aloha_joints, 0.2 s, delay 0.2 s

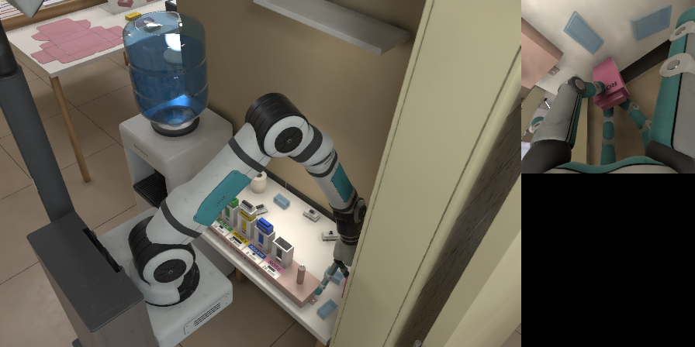R joints 17 40 111 -32 28 99, 529 -208 102, 1 -26 -97, 3 -97 26, 27, tips 0 -22 147, 113 -37 129, 13 18 147, -11 16 147, -113 -37 129. Torso joints 785. Base. Camera -191 -551 1185, 51 53 -68, 74 -68 3
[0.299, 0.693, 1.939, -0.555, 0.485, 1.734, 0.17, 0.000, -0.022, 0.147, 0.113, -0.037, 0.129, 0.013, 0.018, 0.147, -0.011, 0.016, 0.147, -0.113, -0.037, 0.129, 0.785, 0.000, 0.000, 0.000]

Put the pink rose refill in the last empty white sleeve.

[0.299, 0.672, 1.952, -0.529, 0.489, 1.692, 0.05, 0.000, -0.006, 0.140, 0.104, -0.034, 0.137, 0.005, 0.007, 0.142, -0.006, 0.007, 0.141, -0.102, -0.033, 0.138, 0.785, 0.000, 0.000, 0.000]
